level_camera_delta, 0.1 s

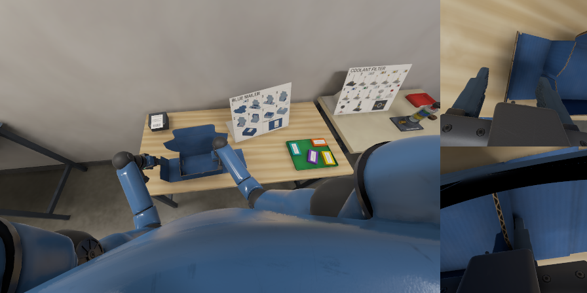R -1 846 374, 0 100 0, 98 0 18, 6. L -345 750 314, 20 93 30, 95 -26 18, 68. Base. Head -10 60. Camera 861, 0 87 50, 100 0 0

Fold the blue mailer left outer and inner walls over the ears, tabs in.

R501507500500500500494 L458514494503500483500 B500500500 E501500
